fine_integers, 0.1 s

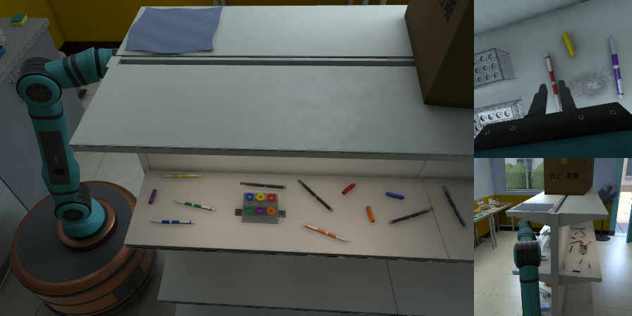R 704 19 47, -7 -33 -94, -98 22 0, 24. Base. Camera 675 -965 923, 6 67 -74, 99 -13 -4
70384,1932,4706,17828,-22275,3178,2353,0,0,0

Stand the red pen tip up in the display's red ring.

70318,1902,4537,17825,-22276,3179,2353,0,-1,0
